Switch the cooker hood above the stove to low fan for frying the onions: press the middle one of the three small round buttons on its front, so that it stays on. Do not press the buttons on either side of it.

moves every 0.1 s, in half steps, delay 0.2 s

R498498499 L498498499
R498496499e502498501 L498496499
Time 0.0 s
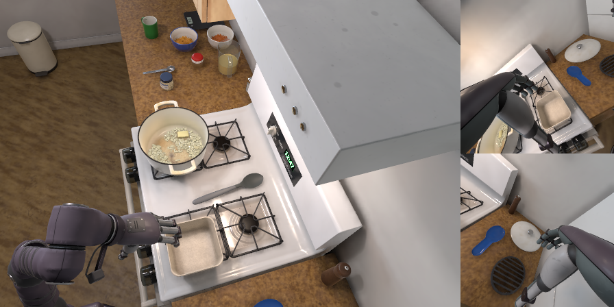C558 R522719217500600500596500530114t515476637i521609641m504609641r487610636l472611618e438730182 L464704302500600500404500471114t515524637i521391641m504391640r487390636l472389618e386724293

R498486499e500488500 L498486499e500488500
R496472499e500474500 L496474499e500474500
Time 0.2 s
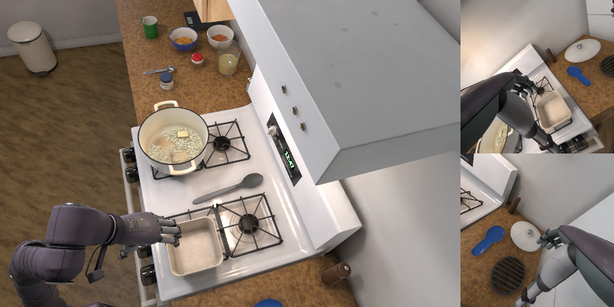C558 R522719218500600500596500530114t515476637i521609641m504609641r487610636l472611618e438730182 L464704302500600500404500470114t515524637i521391641m504391640r487390636l472389618e386724293

R496458499e499460502 L496458499e500460500
R498446499e505454510 L499446498e509452497
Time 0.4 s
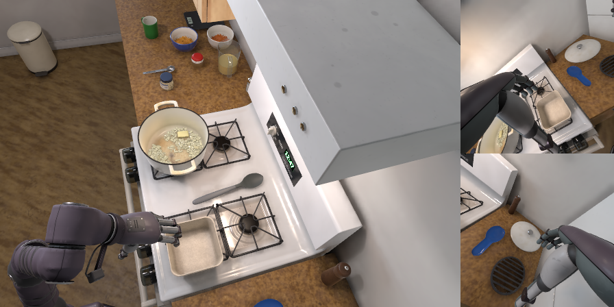C558 R522717217500600500596500529114t515476637i521609641m504609641r487610636l472611618e438728182 L464702302500600500404500471114t515524637i521391641m504391640r487390636l472389618e386723293

R498434499e513456527 L499434498e522450488
R498436499e511454520 L498438499e517448491
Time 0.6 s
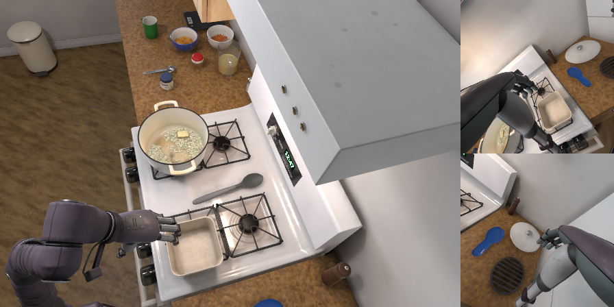C558 R522712217500600500596500530114t515476637i521609641m504609641r487610636l472611618e438724183 L464696302500600500404500471114t515524637i521391641m504391640r487390636l472389618e387719293

R498440499e509454519 L498440501e515450492
R496446499e500448500 L496448499e500448500
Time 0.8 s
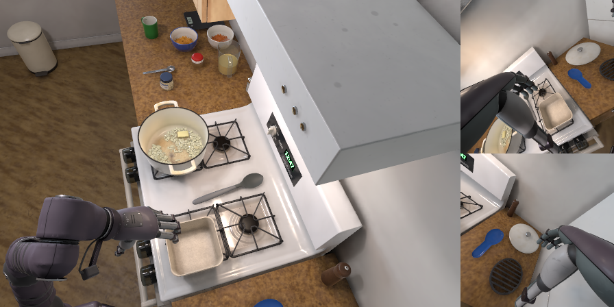C558 R522707218500600500596500530114t515476637i521609641m504609641r487610636l472611618e439720185 L464692301500600500404500471114t515524637i521391641m504391640r487390636l472389618e389714292

R498448499e501448498 L499448498e499448502
R498448499e499446496 L498448499e498448501
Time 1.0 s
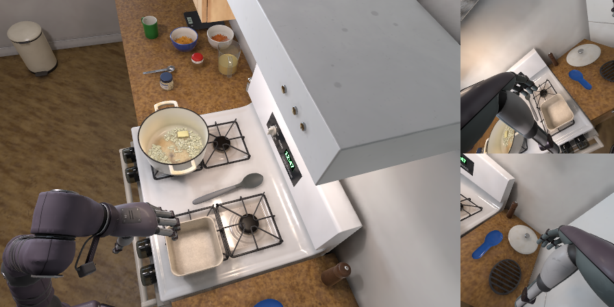C558 R522701218500600500596500530114t515476637i521609641m504609641r487610636l472611618e440716186 L464686302500600500404500471114t515524637i521391641m504391640r487390636l472389618e389710291

R498448499e500448500 L498446499e500448500
R498448499e500448500 L498446499e500448500
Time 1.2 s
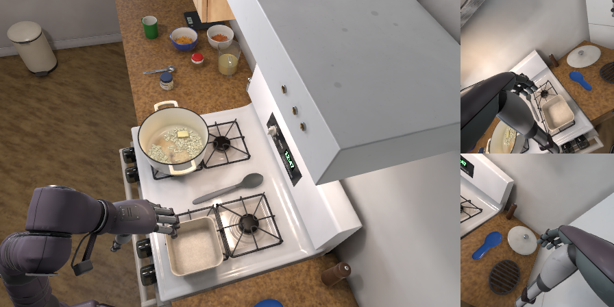C558 R522698218500600500596500530114t515476637i521609641m504609641r487610636l472611618e440711185 L464683302500600500404500470114t515524637i521391641m504391640r487390636l472389618e389705291

R498444499e503450505 L496444499e504448499
R498444499e503450505 L496444499e504448499
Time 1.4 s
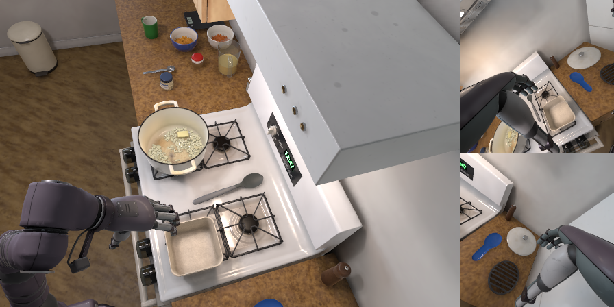C558 R522694218500600500596500530114t515476637i521609641m504609641r487610636l472611618e440707185 L464678302500600500404500471114t515524637i521391641m504391640r487390636l472389618e389700291

R498446499e501448502 L498446499e502448501
R496448499e499448498 L498448499e498448501
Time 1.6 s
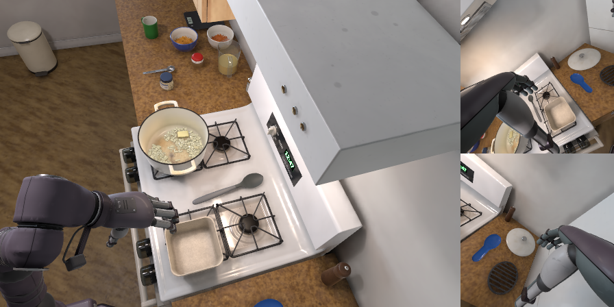C558 R522689218500600500596500530114t515476637i521609641m504609641r487610636l472611618e440702186 L464673302500600500404500471114t515524637i521391641m504391640r487390636l472389618e389696291

R496448499e497446495 L496448499e496448501
R496452499e494444486 L496452499e490448505
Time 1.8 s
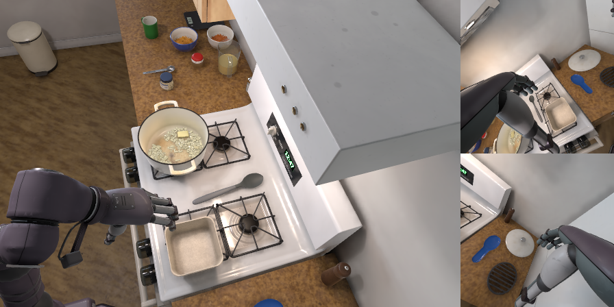C558 R522683218500600500596500530114t515476637i521609641m504609641r487610636l472611618e440697186 L464668302500600500404500471114t515524637i521391641m504391640r487390636l472389618e389691291

R498460499e488442471 L496460499e478448512
R499474498e490458476 L498474499e480462511
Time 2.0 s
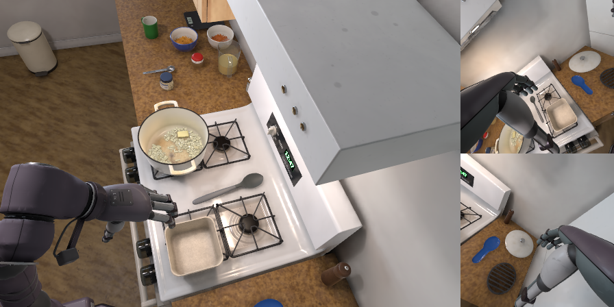C558 R522680218500600500596500530114t515476637i521609641m504609641r487610636l472611618e439693185 L464664302500600500404500471114t515524637i521391641m504391640r487390636l472389618e388687292

Re495478488 Le488482507
hold
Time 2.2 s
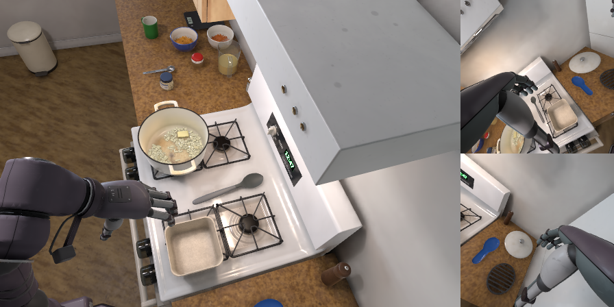C558 R522677218500600500596500530114t515476637i521609641m504609641r487610636l472611618e438688182 L464662302500600500404500471114t515524637i521391641m504391640r487390636l472389618e386682293

hold
hold
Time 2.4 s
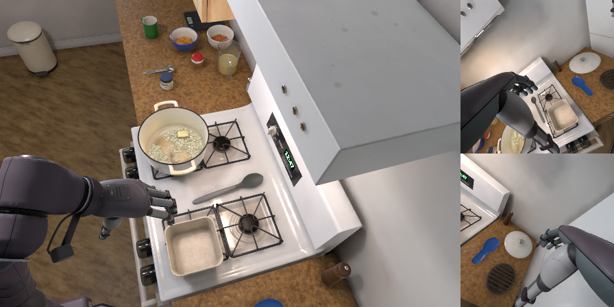C558 R522677218500600500596500530114t515476637i521609641m504609641r487610636l472611618e438687182 L464662302500600500404500471114t515524637i521391641m504391640r487390636l472389618e386682293

hold
L498492499502500494500
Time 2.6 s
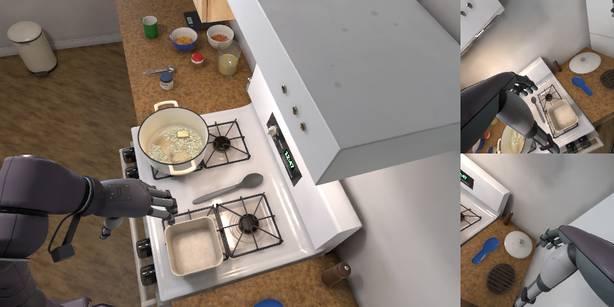C558 R522677218500600500596500530114t515476637i521609641m504609641r487610636l472611618e438687182 L464662302500600500404500471114t515524637i521391641m504391640r487390636l472389618e386682293

L499484502503500488500
L500474506504498480500
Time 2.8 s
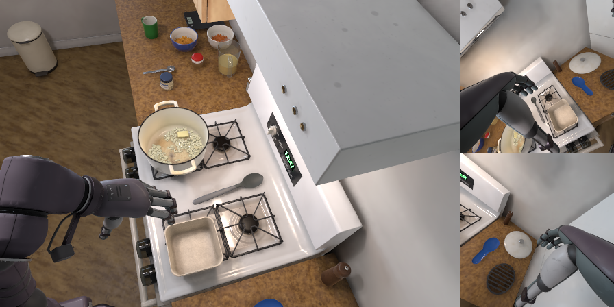C558 R522677217500600500596500530114t515476637i521609641m504609641r487610636l472611618e438687182 L464661302501600500404501471114t515524637i521391641m504391640r487390636l472389618e385682293

L502464509506498473500
L507456512508498467500
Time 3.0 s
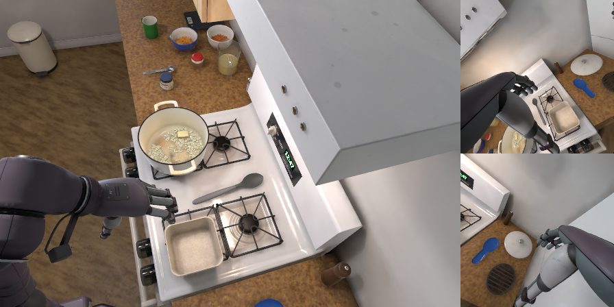C558 R522677217500600500596500530114t515476637i521609641m504609641r487610636l472611618e438687182 L465659302505600501405506470114t515524637i521391641m504391640r487390636l472389618e383682294

L510448515509498461500
L516444517511498457500
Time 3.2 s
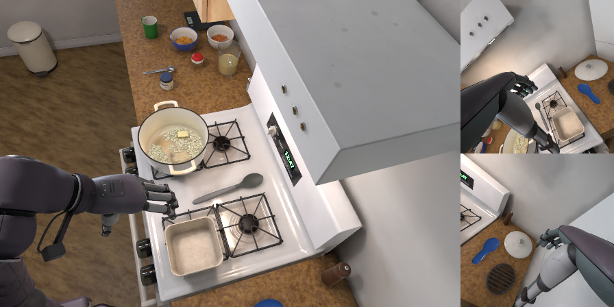C558 R522677217500600500596500530114t515476637i521609641m504609641r487610636l472611618e438687182 L466656303515599504406515470114t515524637i521391641m504391640r487390636l472389618e380681295

L521444521509496455500
L525444520509496455500
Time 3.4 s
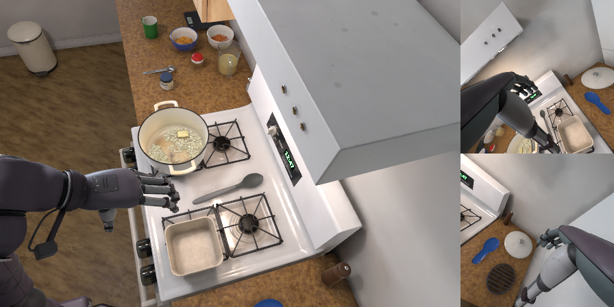C558 R522677217500600500596500530114t515476637i521609641m504609641r487610636l472611618e438687182 L469650306530595508410531470114t515524637i521391641m504391640r487390636l472389618e376681296

L527446521509498455500
L531446522511498455500
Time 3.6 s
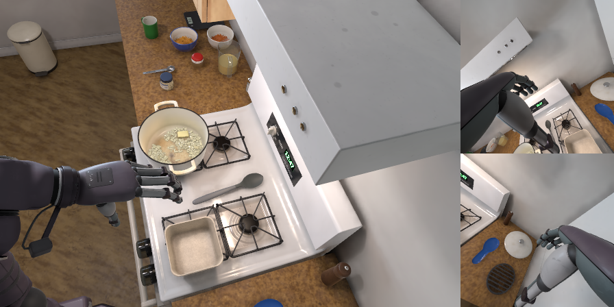C558 R522677218500600500596500530114t515476637i521609641m504609641r487610636l472611618e438687182 L472645308542590511415543470114t515524637i521391641m504391640r487390636l472389618e371681297

L535448523511498455500
L539448522511496455500
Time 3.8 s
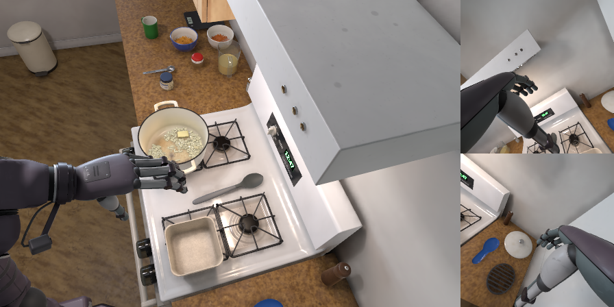C558 R522677218500600500596500530114t515476637i521609641m504609641r487610636l472611618e438687182 L475641309551585513420552471114t515524637i521391641m504391640r487390636l472389618e368681297

L541450523509496455500
L545452524510496453500
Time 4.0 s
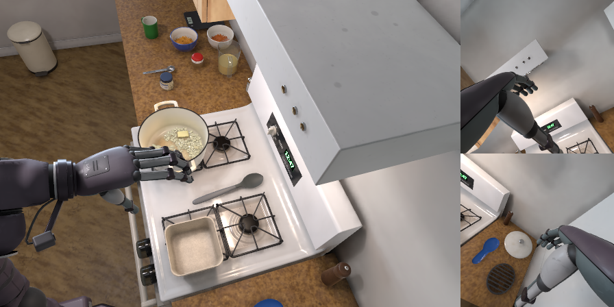C558 R522677218500600500596500530114t515476637i521609641m504609641r487610636l472611618e438687182 L480635312564575517430566472114t515524637i521391641m504391640r487390636l472389618e365682298

L549456525510498453500
L551458524512498453500
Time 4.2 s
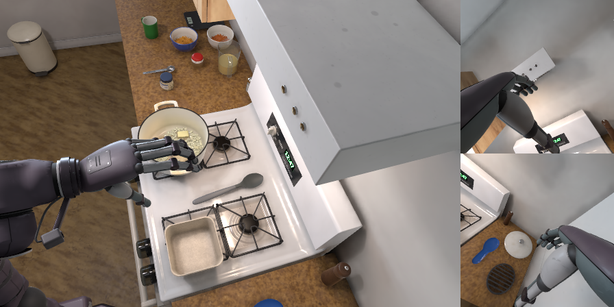C558 R522677218500600500596500530114t515476637i521609641m504609641r487610636l472611618e438687182 L483632314571568519438573473114t515524637i521391641m504391640r487390636l472389618e363682298

L555462525511498455500
L552468522510498459500
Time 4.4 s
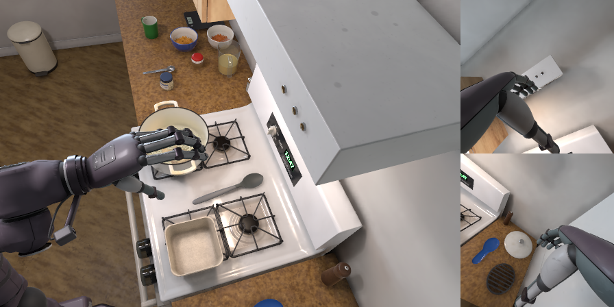C558 R522677218500600500596500530114t515476637i521609641m504609641r487610636l472611618e438687182 L488627317580556522449582475114t515524637i521391641m504391640r487390636l472389618e362682298

L551474519509498463500
L547478516508498467500
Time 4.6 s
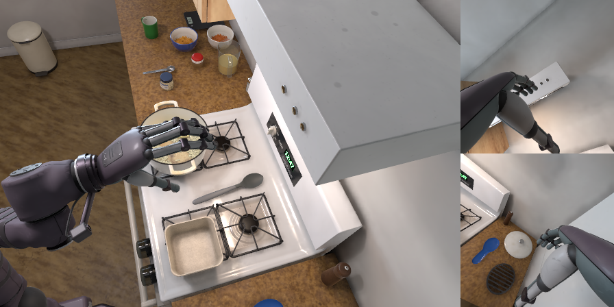C558 R522677218500600500596500530114t515476637i521609641m504609641r487610636l472611618e438687182 L494624319586545524460589477114t515524637i521391641m504391640r487390636l472389618e363682299

L546484514507500469500
L542486513507500471500
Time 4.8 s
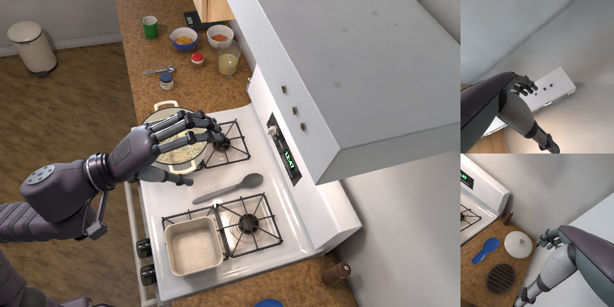C558 R522677218500600500596500530114t515476637i521609641m504609641r487610636l472611618e438687182 L499620321590533526471594480114t515524637i521391641m504391640r487390636l472389618e365682300

L540492512505500475500
L533494510504500478500
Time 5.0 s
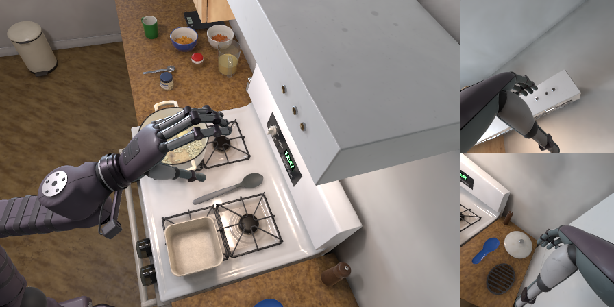C558 R522677218500600500596500530114t515476637i521609641m504609641r487610636l472611618e438687182 L502619322592527527478596481114t515524637i521391641m504391640r487390636l472389618e367683301

L525494505503500484500
L518494503502500486500
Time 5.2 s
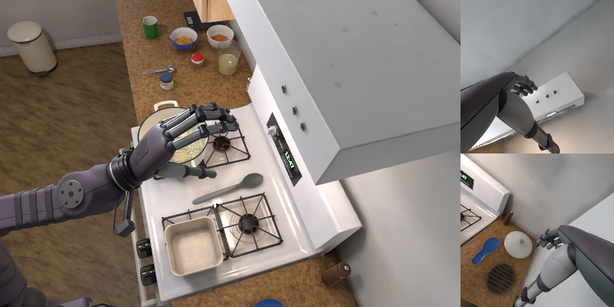C558 R522677218500600500596500530114t515476637i521609641m504609641r487610636l472611618e438687182 L506619323594519528485597483114t515524637i521391641m504391640r487390636l472389618e370683302

L517496499503500488500
L520498497505500491500
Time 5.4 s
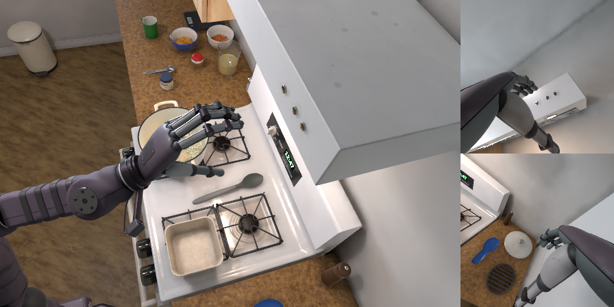C558 R522677218500600500596500530114t515476637i521609641m504609641r487610636l472611618e438687182 L508618324595516528488598483114t515524637i521391641m504391640r487390636l472389618e372683302

L517496499503502490500e525510520
L515494505501500490500e530516534
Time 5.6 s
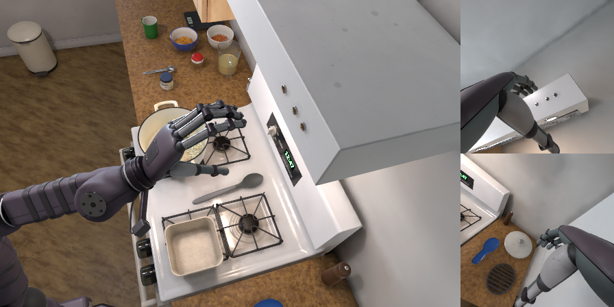C558 R522677218500600500596500530114t515476637i521609641m504609641r487610636l472611618e438687182 L509618324595513528491598485114t515524637i521391641m504391640r487390636l472389618e374683303

L522492511502500488500e542528554
L526488518502500486500e555536568
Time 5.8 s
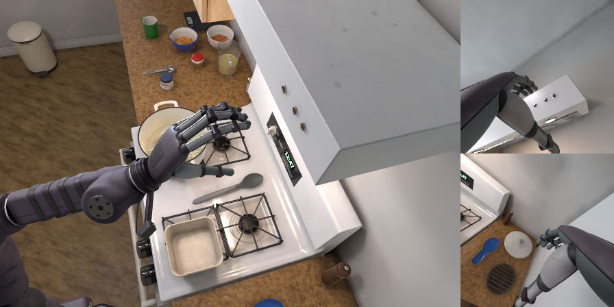C558 R522677217500600500596500529114t515476637i521609641m504609641r487610636l472611618e438687182 L511618323595511528493599486114t515524637i521391641m504391640r487390636l472389618e376684304

L524486524e555536560
L517488520e542526540
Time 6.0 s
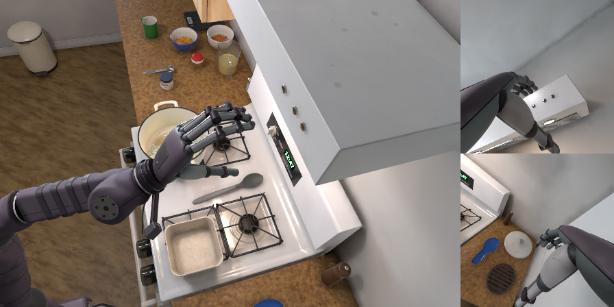C558 R522677217500600500596500530114t515476637i521609641m504609641r487610636l472611618e438687182 L515617325596507528497599486114t515524637i521391641m504391640r487390636l472389618e380687309

Le525514516
hold
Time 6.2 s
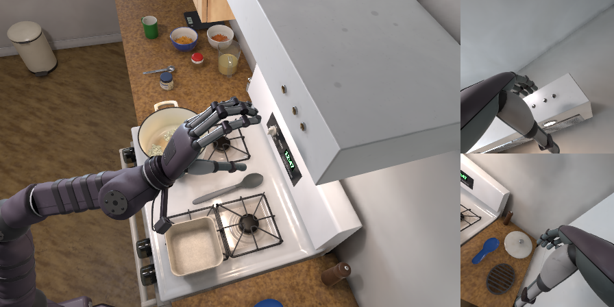C558 R522677218500600500596500530114t515476637i521609641m504609641r487610636l472611618e438687182 L516617327596506529498599486114t515524637i521391641m504391640r487390636l472389618e384689313

L499498498
hold
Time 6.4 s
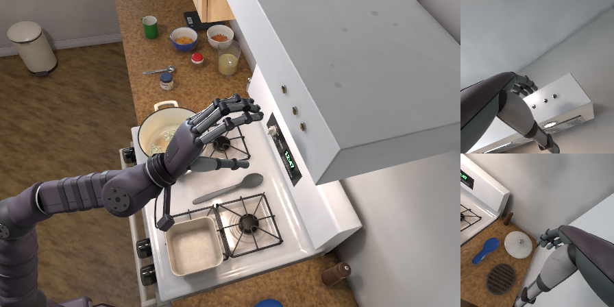C558 R522677218500600500596500530114t515476637i521609641m504609641r487610636l472611618e438687182 L516616327596505528499599486114t515524637i521391641m504391640r487390636l472389618e385690314

hold
hold
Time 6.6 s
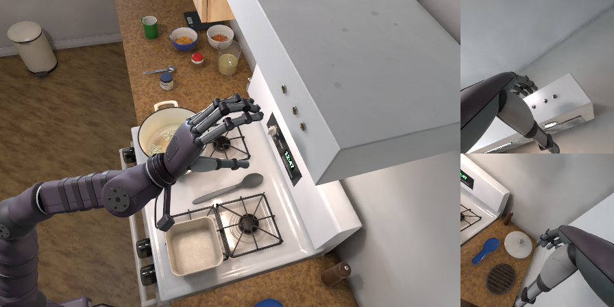C558 R522677218500600500596500530114t515476637i521609641m504609641r487610636l472611618e438687182 L517616327596505528499599486114t515524637i521391641m504391640r487390636l472389618e385690314

hold
L497498497
L495496494
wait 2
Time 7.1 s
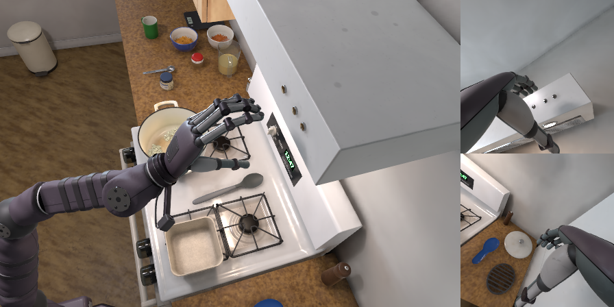C558 R522677218500600500596500530114t515476637i521609641m504609641r487610636l472611618e438688182 L517616327596505528499599486114t515524637i521391641m504391640r487390636l472389618e385690314

hold
L496498499
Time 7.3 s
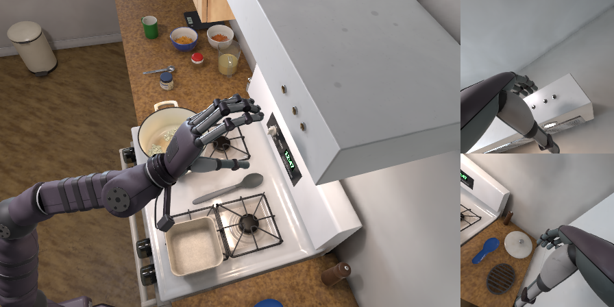C558 R522677218500600500596500530114t515476637i521609641m504609641r487610636l472611618e438688182 L517616326596505528499599486114t515524637i521391641m504391640r487390636l472389618e385690314

Lt508495502i500496499m500499500
Lt538472503i502482494m500491500r500495500l500499500
Lt566435490i503471487m500467495r498482496l497494496
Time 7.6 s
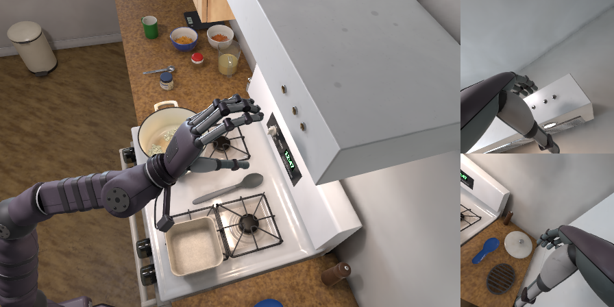C558 R522677218500600500596500530114t515476637i521609641m504609641r487610636l472611618e438688182 L516616326596505528499599486114t517524638i521390640m504390641r487390636l472389618e385690314

Lt561403466i505460475m500458490r497467489l494487491
Lt518392447i504474482m500454478r496464484l489479483
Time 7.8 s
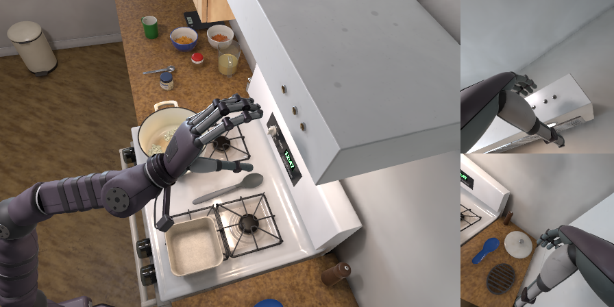C558 R522677218500600500596500530114t515476637i521609641m504609641r487610636l472611618e438688182 L516616326596505528499599486107t555497640i523373635m504378641r487383635l472389618e385690314

Lt483420455i502487490m500475484r496469480l489479481
Li501492492m500487489r498488490l493490490
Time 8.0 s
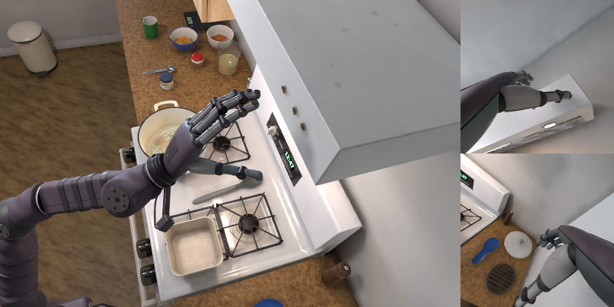C558 R522677218500600500596500530114t515476637i521609641m504609641r487610636l472611618e438688182 L516616326596505528499599486063t592426607i526349618m504345630r484357626l466378611e385690314

Lt484488495i501496496r499495495l497496495
Lt495504508i502507507m500535522r501515512l500501501
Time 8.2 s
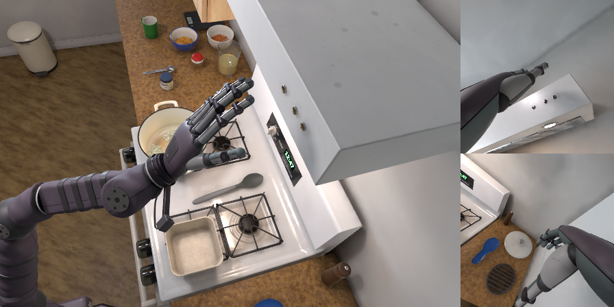C558 R522677218500600500596500530114t515476637i521609641m504609641r487610636l472611618e438688182 L516616326596505528499599486032t570387585i526346616m504334620r482343615l460369603e385690314

Lt489512515i502524520m501605518r504568524l503531516
Lt481519518i503530522m502631466r508620490l512583505
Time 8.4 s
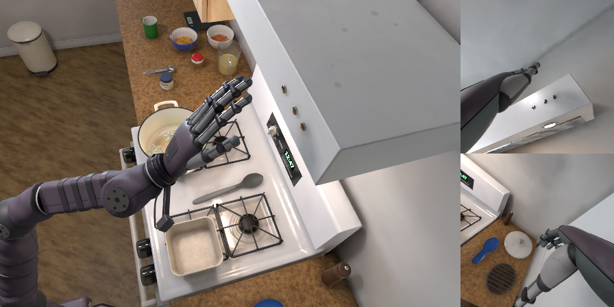C558 R522677218500600500596500530114t515476637i521609641m504609641r487610636l472611618e438688182 L516616326596505528499599486029t565386587i527345615m504339626r483346618l460371605e385690314

Lt474520512i502522514m501593429r507607438l518596462
L497498497t479514506i501513507m501533437r505555424l513562437
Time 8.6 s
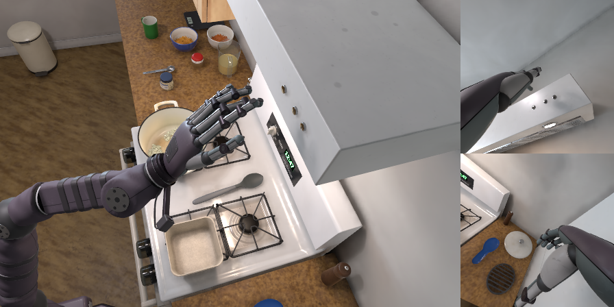C558 R522677218500600500596500530114t515476637i521609641m504609641r487610636l472611618e438688182 L516616326596505528499599486000t555396600i529365631m505438635r486417638l464409622e385690314

Lt488505501i499510505r501508454l507516449
Lt497503501m500500492
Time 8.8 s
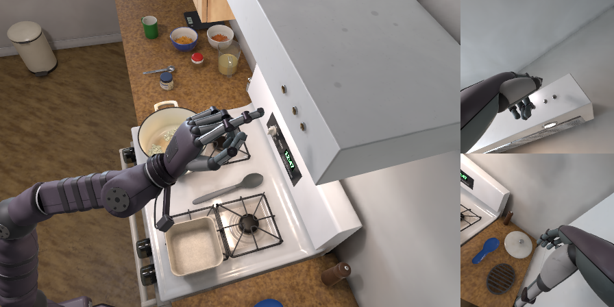C558 R522677218500600500596500530114t515476637i521609641m504609641r487610636l472611618e438688182 L516616326596505528499599486000t538408605i530375637m505470578r491473575l477472577e385690314

Lt500502500m500498494r500499496l501499494
L503504503
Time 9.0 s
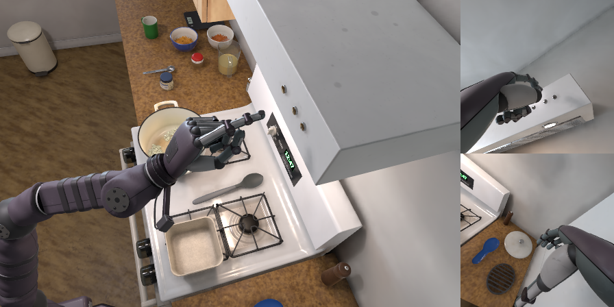C558 R522677218500600500596500530114t515476637i521609641m504609641r487610636l472611618e438688182 L516616326596505528499599486000t534409605i529381640m506470572r491471563l478470558e385690314

L511512512e520516525
L523518519e541536545
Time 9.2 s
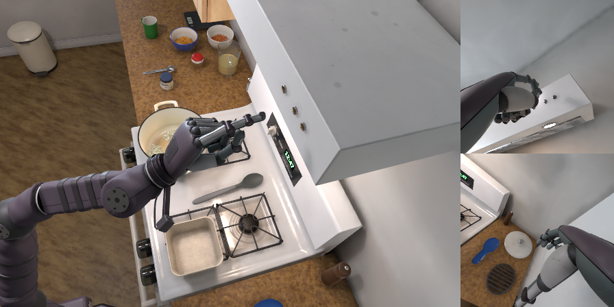C558 R522677218500600500596500530114t515476637i521609641m504609641r487610636l472611618e438688182 L517616326596505528499599486000t535411605i529382640m505469568r491471561l479470556e385690314

L534522527e567560564
L540520528e585574565
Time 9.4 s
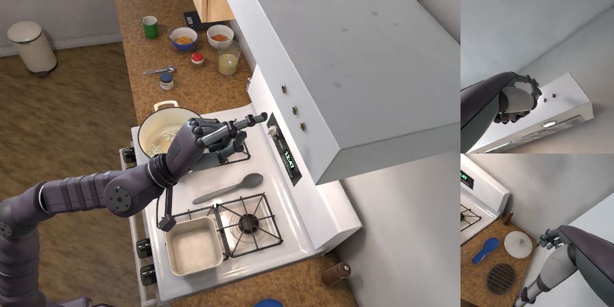C558 R522677217500600500596500530114t515476637i521609641m504609641r487610636l472611618e438687182 L519618328596505528499599487000t535411605i529382640m505468567r491471561l479470556e388692317

L543512525e607586555
L537506522e599574533
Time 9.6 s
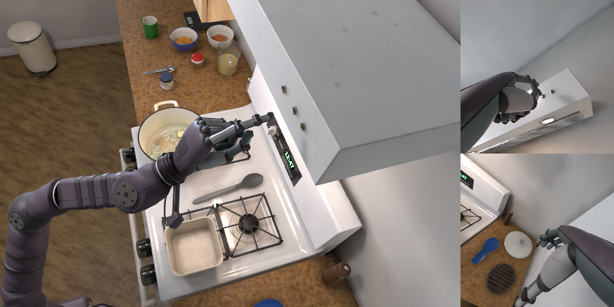C558 R522677218500600500596500529114t515476637i521609641m504609641r487610636l472611618e438688182 L522620330596506528498599486000t535411605i529382640m505468567r491471561l479470556e395698323

L529502515
L518500510
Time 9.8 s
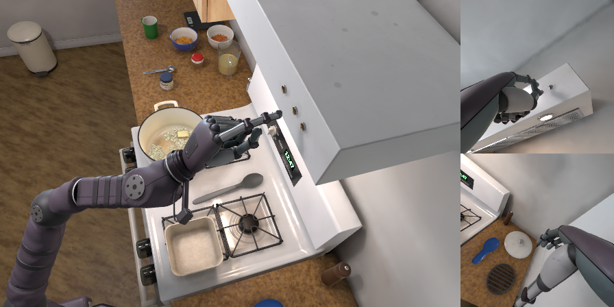C558 R522677218500600500596500530114t515476637i521609641m504609641r487610636l472611618e438687182 L526621332596506528498599486000t535411605i529382640m505468567r491471561l479470556e404705326

L507498504
hold
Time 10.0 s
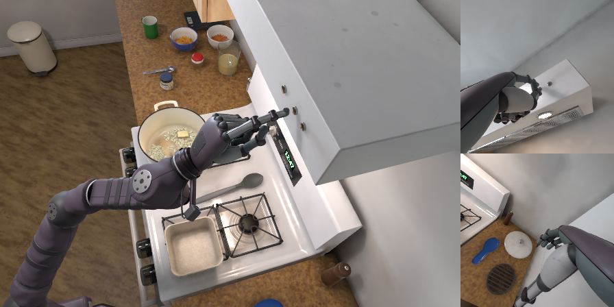C558 R522677218500600500596500530114t515476637i521609641m504609641r487610636l472611618e438687182 L528621334596505528499599486000t535411605i529382640m505468567r491471561l479470556e407707326

hold
hold
